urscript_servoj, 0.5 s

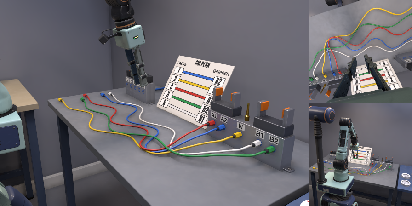R joints 1 13 5 117 -4 35 7, 502 27 191, 25 0 -97, 0 100 0, 30. Torso joints 393. Base. Camera 17 -822 422, 51 80 -31, 84 -54 0
servoj([0.0137, 0.2232, 0.0898, 2.0499, -0.0633, 0.6146, 0.1158])
rq_move(200)
set_torso([0.393])
set_base([0.000, 0.000, 0.0000])

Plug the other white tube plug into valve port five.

servoj([0.0147, 0.2228, 0.0897, 2.0503, -0.0627, 0.6145, 0.1143])
set_base([0.002, 0.082, -0.0040])
